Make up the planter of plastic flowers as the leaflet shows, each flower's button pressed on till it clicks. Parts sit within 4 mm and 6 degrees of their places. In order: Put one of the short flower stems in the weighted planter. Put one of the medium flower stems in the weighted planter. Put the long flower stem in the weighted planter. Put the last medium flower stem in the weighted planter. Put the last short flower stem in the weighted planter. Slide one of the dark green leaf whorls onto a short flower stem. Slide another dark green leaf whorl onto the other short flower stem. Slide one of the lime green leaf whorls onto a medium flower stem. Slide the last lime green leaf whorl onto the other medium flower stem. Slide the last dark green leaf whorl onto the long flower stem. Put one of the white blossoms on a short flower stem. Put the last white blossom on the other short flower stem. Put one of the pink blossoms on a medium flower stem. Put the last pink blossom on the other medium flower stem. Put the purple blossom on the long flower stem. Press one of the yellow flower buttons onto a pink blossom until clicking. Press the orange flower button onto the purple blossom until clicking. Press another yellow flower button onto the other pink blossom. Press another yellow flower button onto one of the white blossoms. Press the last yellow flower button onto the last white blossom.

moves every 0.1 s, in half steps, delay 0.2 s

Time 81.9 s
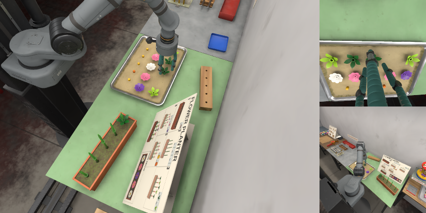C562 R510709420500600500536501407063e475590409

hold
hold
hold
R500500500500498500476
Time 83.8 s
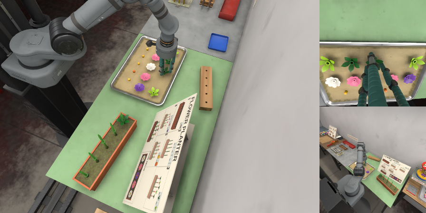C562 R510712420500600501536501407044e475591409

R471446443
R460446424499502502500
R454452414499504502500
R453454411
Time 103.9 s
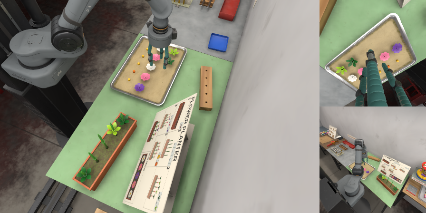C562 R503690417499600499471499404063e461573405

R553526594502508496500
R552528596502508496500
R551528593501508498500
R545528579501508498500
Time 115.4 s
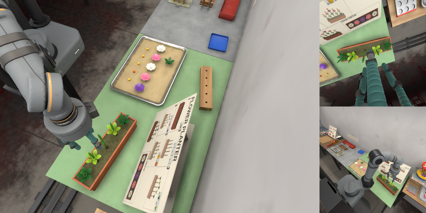C562 R443658304501600500499500400063e409559344

R554516597500508500500
R554522597500508500500
R555526595503508499500
R554530593503508499500
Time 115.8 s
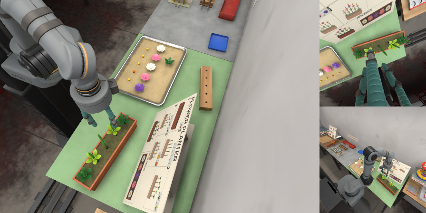C562 R456660327500600499492499400063e414557358

R551534593503508499500
R551534593501508498500
R551534593501508498500
R551534593501510498500
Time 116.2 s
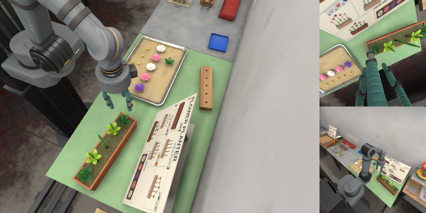C562 R466666345500600500486500401063e421558364

R552534592501508498500
R552534592501508498500
R551534593501508498500
R553534594501508498500
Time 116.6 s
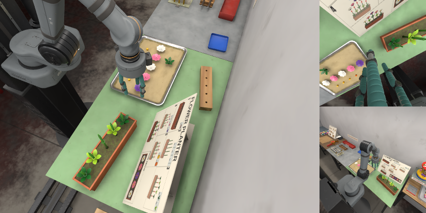C562 R477674365500600500480500402063e433559373

R552534592501508498500
R552534592501508498500
R552534592501508498500
R552534592501508498500
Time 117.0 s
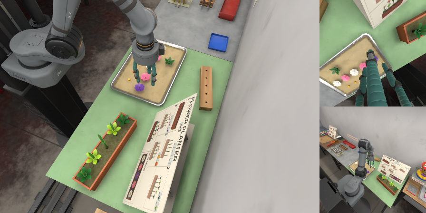C562 R490682388499600499473499404063e450565387

R552534592501508498500
R554532593502508496500
R554532593504508497500
R552534592503508499500
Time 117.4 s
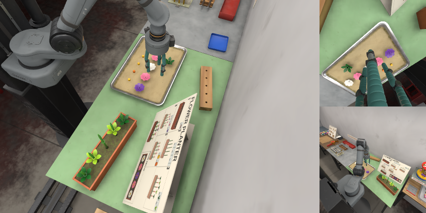C562 R500689406499600499467499405063e459571398

R553536590501508498500
R552536587501508498500
R545534575502506496500
R534532558502504496500
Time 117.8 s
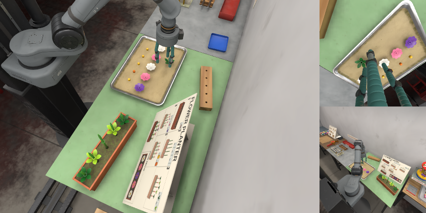C562 R511697426499600500461499408063e469581412

R521526533501504498500
R513520514
R507512504
R502504501
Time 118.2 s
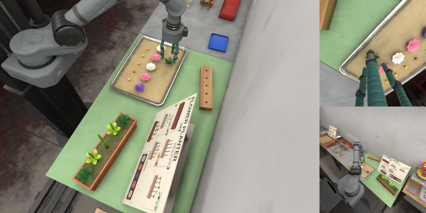C562 R517704437499600500458499409063e475593421

hold
hold
hold
hold
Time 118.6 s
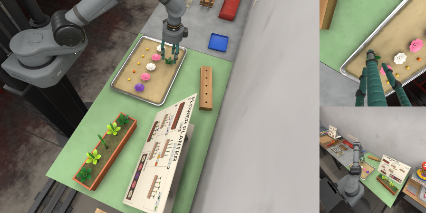C562 R518704437500600500458500409063e475593421

hold
R500508500
R500518500
R501528498
R501532498
R500526500
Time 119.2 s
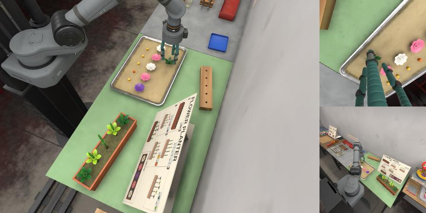C562 R517707437500600500458500409063e476595422

R502516501
hold
hold
R500500500501500498476
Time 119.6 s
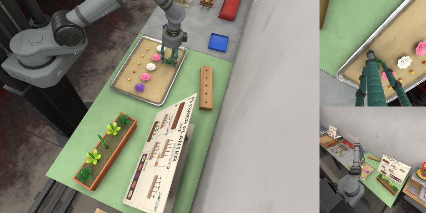C562 R518712437500600500458500409063e477598422

hold
hold
hold
hold
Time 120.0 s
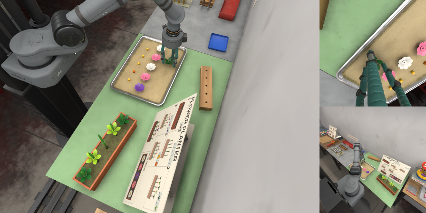C562 R518712437500600500458501409053e477597422

hold
hold
R500500500500500500491
hold
hold
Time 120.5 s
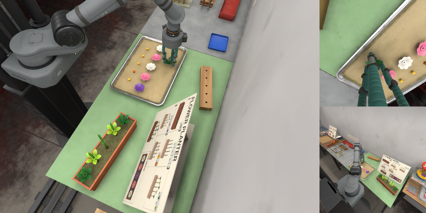C562 R518712437500600500458501409044e477597422

hold
hold
R497486496
R493470487500498500500
R481456463499494502500
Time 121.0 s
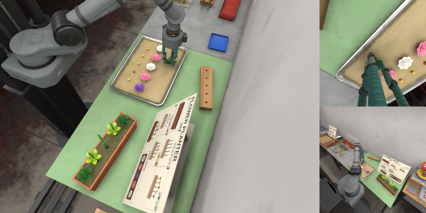C562 R518712437500600500458500409044e477596422

R469450437499490502500
R460452419499488502500
R454458409499488502500
R452462406499488502500
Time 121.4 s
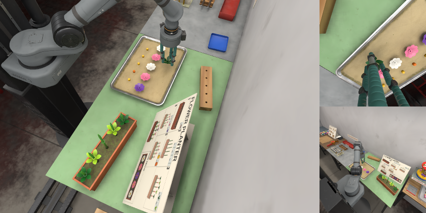C562 R513702427501600500463501407044e471585413

R452464406499486502500
R452464406498486504500
R452464406498486504500
R452464406499488502500
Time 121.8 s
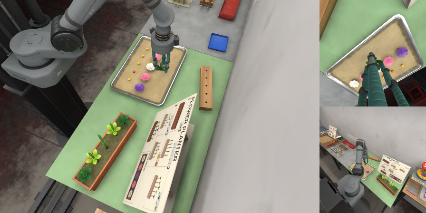C562 R504695410502600501472501404044e465576402

R452462406499488502500
R452462404498486504500
R452464404498486504500
R453464407499486502500
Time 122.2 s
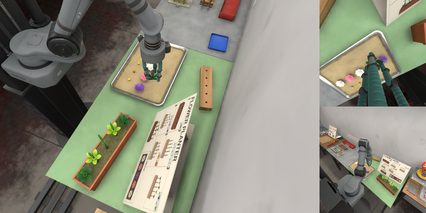C562 R492685387501600501483501402044e451566384

R453464407499486502500
R453464407499488502500
R453464407499488502500
R454462405499486502500
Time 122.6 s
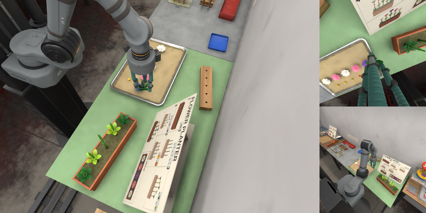C562 R482677367501600501493501400044e438561372

R454462405499486502500
R453464407499488502500
R453464407499488502500
R453464407499486502500
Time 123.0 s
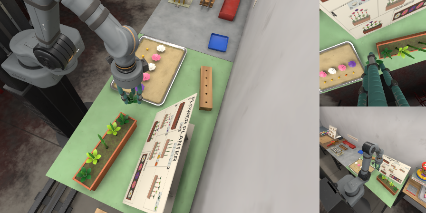C562 R472669346501600501504501400044e426559362

R453464407499486502500
R455464408499488502500
R456466410497488501500
R461472422497488501500
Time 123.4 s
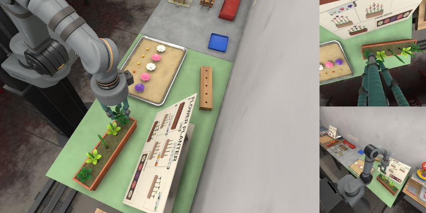C562 R463662328500600501512501401044e420559356

R467478436499490502500
R479490458500494500500
R489500477
R497502489
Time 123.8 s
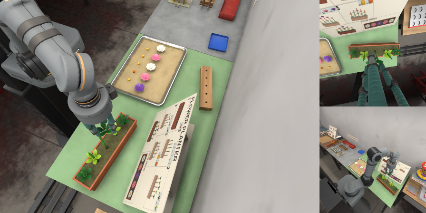C562 R454655311500600501521501402044e414559348

R497500496
hold
R500500500
hold
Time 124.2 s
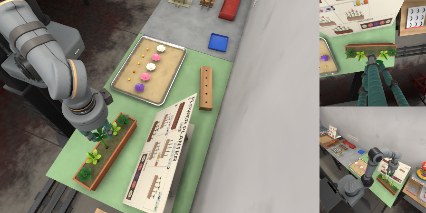C562 R452655308500600500522500402044e413559346

hold
hold
R490504506
R481508511
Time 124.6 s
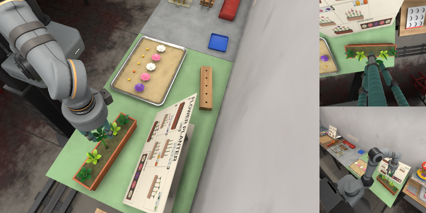C562 R452655308500600500522500402044e414559346

R479514510
R482522509
R491530504
R497536501
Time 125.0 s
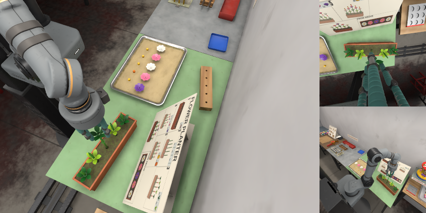C562 R449657310500600500522500402044e412559348

R500546500
R500554500
R500558500
R500556500
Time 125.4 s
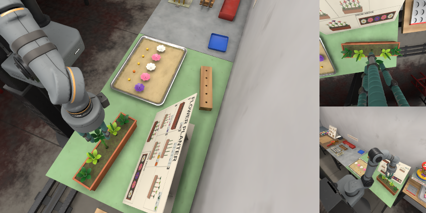C562 R448665310500600501522501402044e414559345

R500542500
R500524500
R500510500
hold
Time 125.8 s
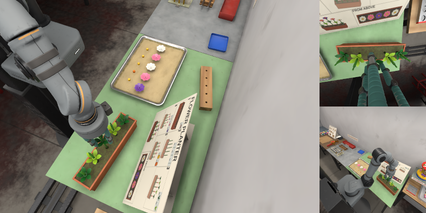C562 R448677310500600501522501402044e419562340

R500502500
hold
R500502500500498500516
hold
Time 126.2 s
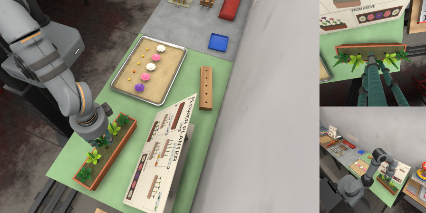C562 R448678310500600500522500402044e419562340

hold
hold
hold
hold
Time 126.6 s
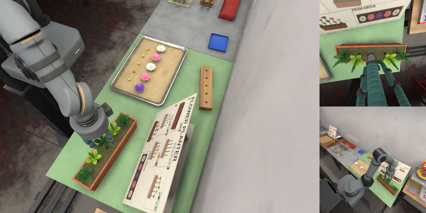C562 R448678310500600501523500403059e419562340

hold
hold
R500486500
R500466500
R501440503
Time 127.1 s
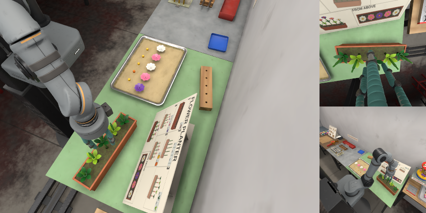C562 R448678310500600501523500403060e419562340

R501420507500500500503
R507426522499502502503
R514446539501502503503
R524478564
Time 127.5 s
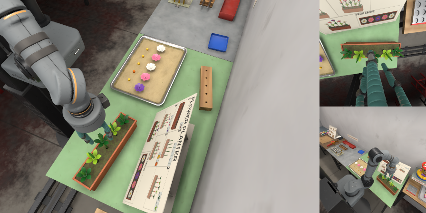C562 R448664311501600500522500403061e413559346

R532506583
R535526594500502500500
R536536597
R536538597
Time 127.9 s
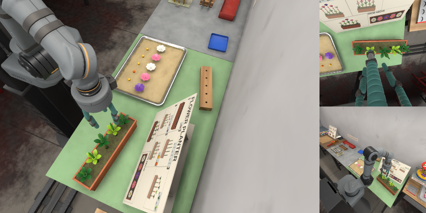C562 R454661326500600500521500402063e412558355

R536538597503502499500
R534538596
R534538596500502500500
R535538599500502500500
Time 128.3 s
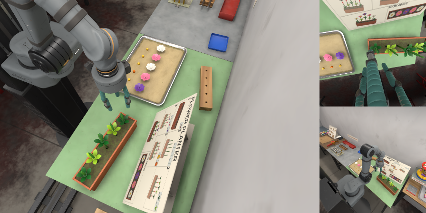C562 R463670350500600500520500402063e421558366

R535538599503502499500
R534538596503502499500
R534538596501502498500
R536538597501502498500
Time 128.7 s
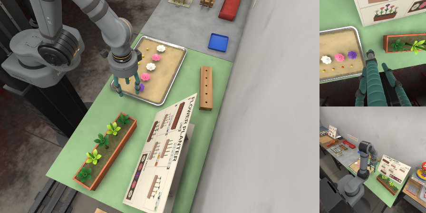C562 R470679371499600500518500402063e434559376

R535538599
R536538597501502498500
R536538597
R536538597503502499500
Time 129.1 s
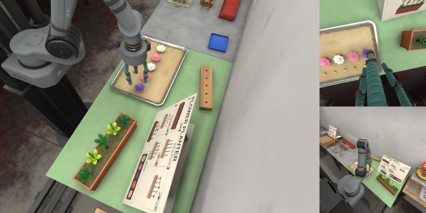C562 R478688392499600499516499401063e447564390

R536538597503502499500
R537538595501502498500
R534540592501502498500
R529538580
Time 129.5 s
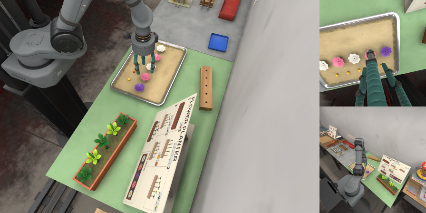C562 R485696413499600499514500401063e458571405

R523536561
R514528534
R508520515
R504510505
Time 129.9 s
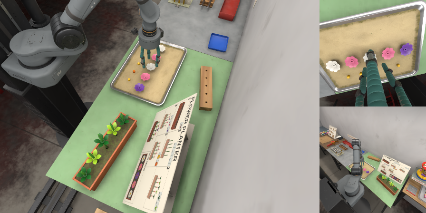C562 R490704427499600499514499401063e464578416

R502504501
R500502500501502498500
hold
hold
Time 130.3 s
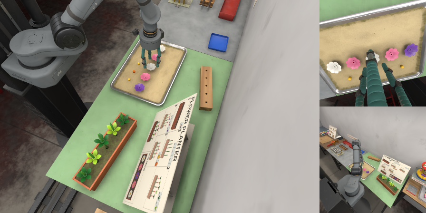C562 R491706427500600500513500401063e465579417

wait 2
R500506500
R500514500
R500524500
R500528500
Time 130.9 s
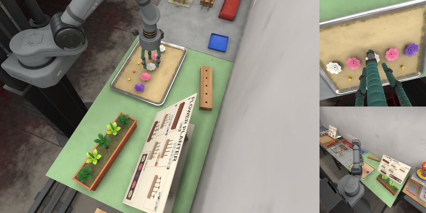C562 R491707427500600500513500401063e465580417

R500522500
R501514498
hold
hold
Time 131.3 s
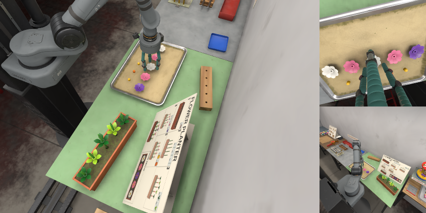C562 R491712427500600500513500401063e468583418

hold
R499500502500500500481
hold
hold
hold
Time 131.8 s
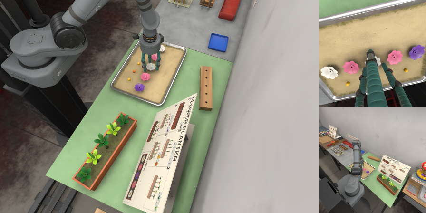C562 R491712427500600500513500401061e469584418

hold
hold
R501500498500500500492
hold
hold
